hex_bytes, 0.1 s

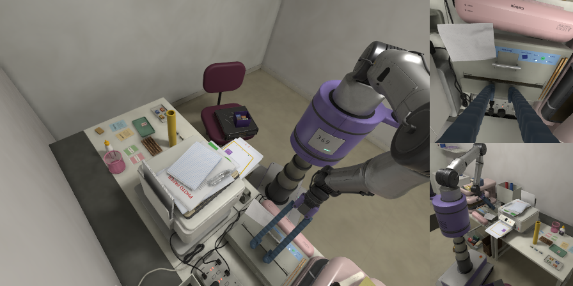R 315 959 203, -42 82 -39, 67 0 -74, 44. Camera 1069, 9 78 62, 99 -12 0

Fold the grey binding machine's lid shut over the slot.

7D680179C800800800B92
